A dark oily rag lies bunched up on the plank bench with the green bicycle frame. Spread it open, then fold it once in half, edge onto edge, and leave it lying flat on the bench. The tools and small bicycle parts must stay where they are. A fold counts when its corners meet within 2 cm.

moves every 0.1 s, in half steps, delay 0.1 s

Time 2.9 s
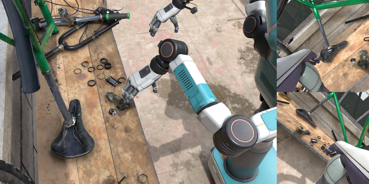C549 R532721534500600500403500476093t515490622i521603619m504605623r487605619l472601598e622635569 L502709432500600500597500524093t515510622i521397619m504395623r487394619l472398598e569682370

hold
Re504516511
Re509540529
Re511556540 L501498502
Re511560540
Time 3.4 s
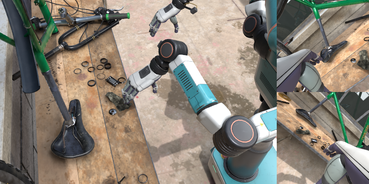C549 R531721534500600500403500476093t515490622i521603619m504605623r487605619l472601598e623639572 L502709432500600500597500524093t515510622i521397619m504395623r487394619l472398598e569683370

R502498499e509562536
Re508564535
Re502550524
hold
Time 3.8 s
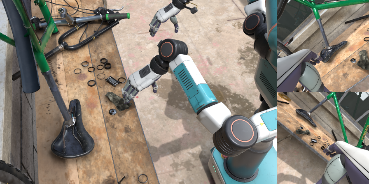C549 R532721534500600500403500476093t515490622i521603619m504605623r487605619l472601598e624653580 L502709432500600500597500524093t515510622i521397619m504395623r487394619l472398598e569682370

hold
hold
Lr500501500
Li501500500m501500500r500515503l500505503
Li502500500r500544498l502527507
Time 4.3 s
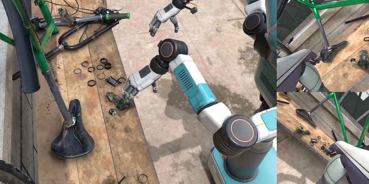C549 R532721534500600500403500476093t515490622i521603619m504605623r487605619l472601598e624655581 L502709432500600500597500524093t515510622i521397619m504395623r487395619l472398598e569682370

Lm502500500r503566475l506553497
Li502500500r504557459l509560476
Lr504531465l508542469
Lr502510478
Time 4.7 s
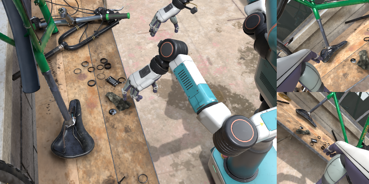C549 R532721534500600500403500476093t515490622i521603619m504605623r487605619l472601598e624655581 L502709432500600500597500524093t515510622i523397619m506395623r489459602l476448599e569682370

Lr500502494l502506487
Lr500501497l502502495
Rr500499500 Lr500501498l501501497
Ri501500500m501500500r500485503l500495503 Lr500501497l501500498
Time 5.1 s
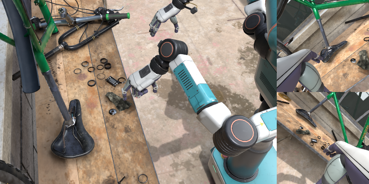C549 R532721534500600500403500476093t515490622i521603619m504605623r487605619l472601598e624655581 L502709432500600500597500524093t515510622i524397619m506395623r491468581l481467573e569682370

Ri502500500r500456498l502473507
Rm502500500r503434474l506447497
Ri502500500r504443459l509440476
Rr504469465l508458469 Lr500500499
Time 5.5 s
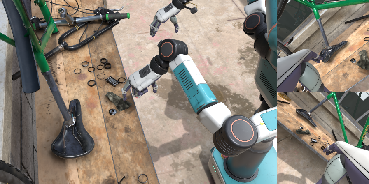C549 R532721534500600500403500476093t515490622i523603619m505605623r487564618l473576606e624655581 L502709432500600500597500524093t515510622i524397619m506395623r491469579l482468571e569682370

Rr502490478
Rr500498494l502495487
R499500498t500502500i500499500m500499500r500499495l502498493 L501500497t500498500i500501500m500501500
R488504486500494500500t500505500i500496501m500495500 L501506486500502500500t500495500i500504501m500505500
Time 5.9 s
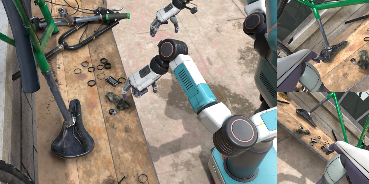C549 R532721534500600500403500476093t515490622i524603619m506605623r491532581l480534575e624655581 L502709432500600500597500524093t515510622i524397619m506395623r491469579l482468571e569682370

R472510470500486500500t500508500i500493502m500492500 L500514470503504501500t500492500i500507502m500508500
R453518448500476500500t500510500i500491503m500489500 L497524454504504500500t500490500i500509503m500511500
R441524435500470500500t500511500i500491503m500489500 L495530441505506502500t500489500i500509503m500511500
R437526432500470500500t500511500i500491502m500489500 L495534438505508502500t500489500i500509502m500511500
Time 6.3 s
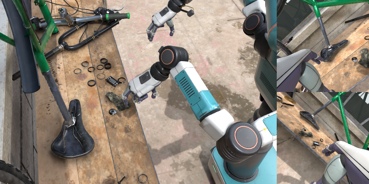C549 R526723527500600500406500466084t515498622i524597621m506598623r491532579l482533570e614662583 L502712427500600502598500522085t515502622i524403621m506403623r491469579l482468571e572685364

R440526433500470500500t500511500i500491501m500489500 L496534440504506500500t500489500i500509501m500511500
R440528433499470503500t500509500i500491501m500489500e396680473 L497536442504506500500t500491500i500509501m500511500
R437532432499468503500t500507500i500490500m500488500e397654447 L496538440507508501500t500493500i500510500m500512500
R436532426501466502500t500506500i500490500m500495500 L497540437507508501500t500494500i500511500m500505500
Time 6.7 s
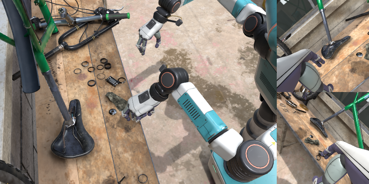C549 R512729513501600500416500446059t515510622i524586623m506584623r491532579l482533570e591695582 L501720414499600505599500517059t515490622i524414623m506416623r491469579l482468571e579691353

R438534425500466500500t500505500i500492500m500495500 L497542437505506502500t500495500i500509500m500505500
R437536428500468500500t500506500i500498500 L497544442505506502500t500494500i500502500m500503500
R438536429498468501500t500501500i500498500m500499500 L496546443504508500500t500495500i500502500
R439540431499468503500t500507498i499493499m500493498r500499497l501500499 L496548443504508500500t500497499i499505499m500504499r500500498l501500499
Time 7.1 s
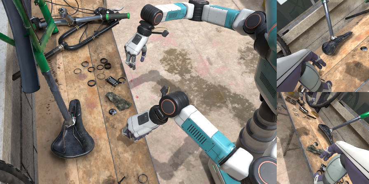C549 R498737497501600500432501426044t515517622i524576623m506576623r491532579l482533570e571716566 L501729401499599510599500511043t515483622i524425623m506424623r491469579l482468571e588697344

R440544433501468502500t500497500i500499500m500499500r500500499l501500500 L498550446505508502500t500504500i500502500m500501500r500500499l501500500
R446542441501472502500t499500500l500500501 L498546455505506502500t500502500
R456538449499476503500t500499501l500500501 L497542463504504500500t500499500i500499500m501500500
R467530466499482503500 L500532475504504500500t501486497i499505499m500506498r500501497l501500498
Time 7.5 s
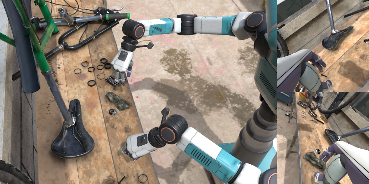C549 R486746482501600500452501413040t515519622i524574623m506574623r491532578l482532570e558723548 L500740389499599514600500505041t515482622i524427623m506426623r491469578l482468570e595703339

R481522478500488500500 L500520484t500497500i500499500m500499500r500500499l500500501
R491510489500492500500 L501510490m500499500r500500501l500500501
Lr500500501
R500498500 Li500499500
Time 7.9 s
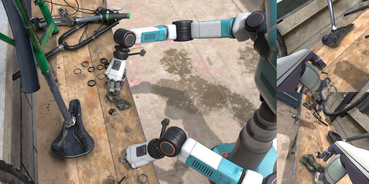C549 R481751476501600500461501408040t515520622i524575623m506575623r491532578l482532570e554724540 L500745385499599516600500504032t516475621i523428623m506428622r491469577l482468570e597705338

R500498500
hold
hold
L501498502
L501498502
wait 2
R501508497
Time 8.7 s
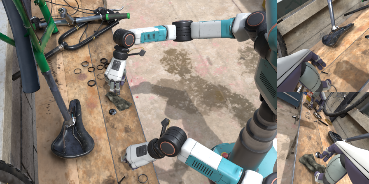C549 R481751476500600500461500408040t515520622i524575623m506575623r491532578l482532570e554724540 L500745385499599516600500504038t515479622i524426623m506426622r491469578l482468571e597705338

R499518494500502500500
R496528489
R495536487500502500500
R495540491
